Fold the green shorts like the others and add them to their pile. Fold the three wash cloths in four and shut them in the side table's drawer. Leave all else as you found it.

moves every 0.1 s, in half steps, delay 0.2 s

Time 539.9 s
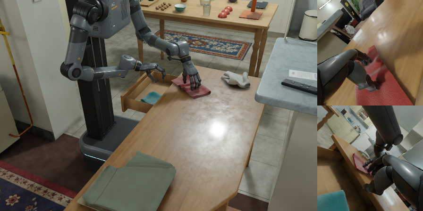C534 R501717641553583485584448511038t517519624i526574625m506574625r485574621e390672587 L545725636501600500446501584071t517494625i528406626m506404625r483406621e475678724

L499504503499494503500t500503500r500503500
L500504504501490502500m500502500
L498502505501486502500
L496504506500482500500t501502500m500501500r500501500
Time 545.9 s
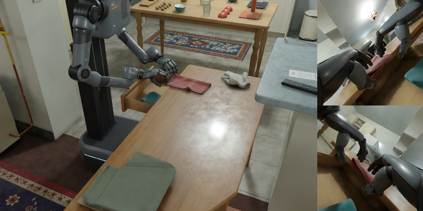C534 R507726645567575499574434508046t517516624i526578625m506578625r485578621e401674584 L518727668544575450457566562045t516484624i526422625m506422625r485422621e424666749

R515504495 L516506497492502501500
R518502496502500499500 L517502495
R520502496 L516500493
R522502495500500500500 L516502493500500500500
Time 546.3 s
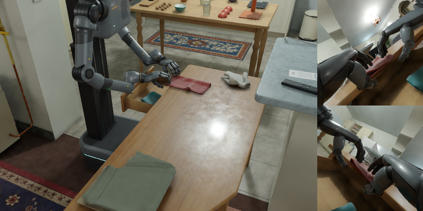C534 R511727643570571506571430505046t517516624i526578625m506578625r485578621e407673580 L522728666542571443458571557045t516484624i526422625m506422625r485422621e430669749

R521500493 L517502495
R521500493 L515502495
R517502495 L511502495
R514502496 L509500496
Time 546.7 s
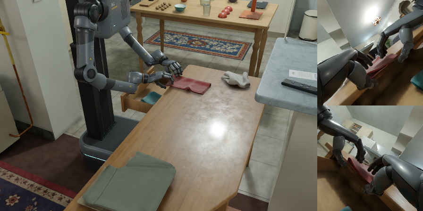C534 R514727642570571506571430505046t517516624i526578625m506578625r485578621e409673580 L525728665542571443458571557045t516484624i526422625m506422625r485422621e433670748

hold
R503500501
hold
hold
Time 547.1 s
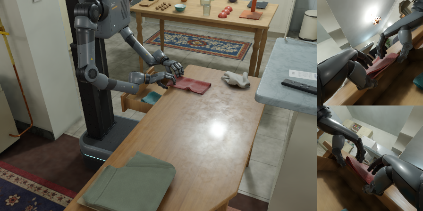C534 R517728641570571506571430505046t517516624i526578625m506578625r485578621e411673580 L527728664542571443458571557045t516484624i526422625m506422625r485422621e434671748

R499500503t500502500i500498500m500498500r500498500 L498502501t500498500i500503500m500502500r500502500
R499502503499502498500t500506500i500497500r501494500 L496504502t501493499r500504500
R497502503t500503500i500498500m500498500r500498500 L496504500t500496500i500502500m500502500r500502500
R497502503500500500500t500505500i500495500m500495500r500495500 Lt500495500i500505500m500505500r500505500
R498502505t501506499m500498499r500496500 L498502501t500499500i500502500m500501500r500505500
Rt502519496i499490498m500494498r500495500 L498502501t501490498i499507499m500503499r501506500
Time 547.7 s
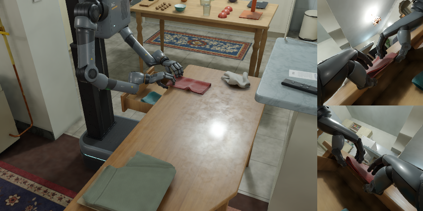C534 R516728641571570505570429505040t517519624i526576625m506576625r485574621e411674580 L526728664542571443458571557039t517479623i526424625m506424625r485425621e434671747

R498502505t503530491i499483496m500491498r500496500 L498502501t500497500i500503500m500504500
Rt503530489i499483495m500490497r500496500 L498502501t500493499i500504500m500503500r500503500
R498502505i499486496m500491498r500495500 L496502500t501483496i499510498m500506499r500503500
Rt501513494i499488496m500492498r500495500 Lt503470489i499518495m500510497r500504500
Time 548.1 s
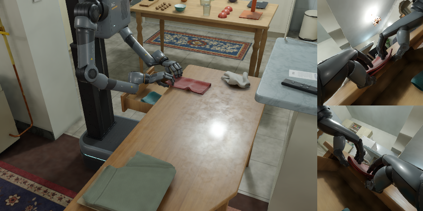C534 R516728642571571505570429505015t518536620i525566623m506570623r485570621e410674581 L525729664542571443458571557028t517473623i526430624m506428624r485430621e433671747

R497502503t501513495i499487497r500495500 L498500501t503473489i499517495m500510497r500504500
R497500503t501514494i499487496m500492499 L498498501t502482492i499513496m500509498r500505500
R497500503t502515493i499486495m500491498r500496500 L496500502i499514496r500504500
R500498504t502516493i499485495m500491498r500496500 L496500502t502484493m500507499r500504500
